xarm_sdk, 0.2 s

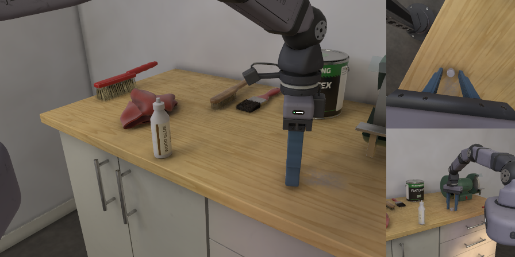R 353 -495 18, 0 -1 -100, 94 -34 1, 50. Camera -214 -269 389, 91 -6 -42, -8 -100 -5
arm.set_servo_cartesian([352.7, -495.1, 18.4, 179.7, 0.4, 70.3])
arm.set_gripper_position(333)

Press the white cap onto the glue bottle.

arm.set_servo_cartesian([352.9, -495.4, 14.7, 179.5, 0.5, 70.3])
